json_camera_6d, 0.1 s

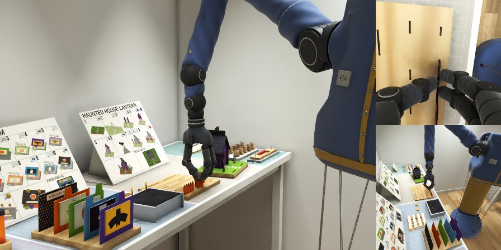R 42 179 1997, 6 99 14, 87 1 -49, 0, tips 0 -12 177, 15 11 178, -15 10 178. Base. Camera 551, 0 -99 -17
{"arm": {"position": [0.042, 0.179, 1.997], "rotation": [0.491, -0.154, 0.858, 0.869, 0.014, -0.495], "gripper": 0.000, "thumb": [0.000, -0.012, 0.177], "index": [0.015, 0.011, 0.178], "middle": [-0.015, 0.010, 0.178]}, "base": [0.000, 0.000, 0.000]}

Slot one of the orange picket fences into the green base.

{"arm": {"position": [0.042, 0.155, 1.994], "rotation": [0.491, -0.153, 0.857, 0.869, 0.014, -0.495], "gripper": 0.000, "thumb": [0.000, -0.004, 0.173], "index": [0.015, 0.005, 0.176], "middle": [-0.015, 0.002, 0.175]}, "base": [0.000, 0.000, 0.000]}
